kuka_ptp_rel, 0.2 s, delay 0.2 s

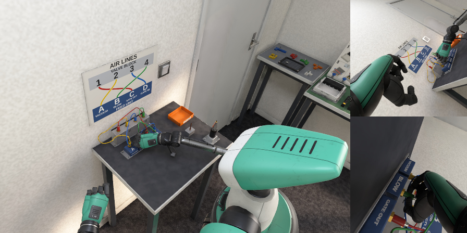R joints 16 35 -18 103 26 -28 -68, 619 -242 53, 87 -36 -34, 36 93 -5, 1, tips 15 36 105, 18 57 108, 7 45 62, -10 43 56, -22 42 51. L joints 16 26 7 107 102 -65 -78, 513 163 181, 55 -61 -57, -3 67 -74, 22, tips 17 -21 107, 17 -73 107, 6 -44 74, -10 -41 66, -21 -39 60. Torso joints 277. Base. Camera 120 540 1076, 27 -69 -68, -88 -46 11

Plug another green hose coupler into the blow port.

R: PTP_REL {A1 -0.03, A2 -0.05, A3 0.01, A4 0.07, A5 -0.10, A6 -0.06, A7 0.05}
R: GRIP(0.0)
L: GRIP(21.9)
